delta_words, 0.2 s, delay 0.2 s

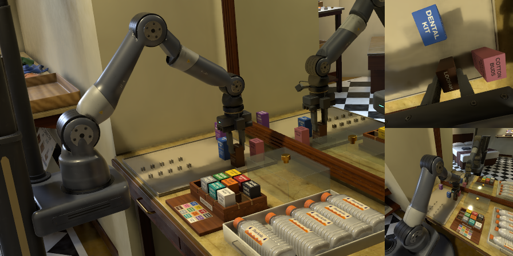R 87 628 1671, 0 100 0, 91 0 42, 32. Base. Camera 700, -3 31 95, 99 10 0

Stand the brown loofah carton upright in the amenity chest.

R left 1 up 30 near 3 tipaway 0 close 4 B500500500
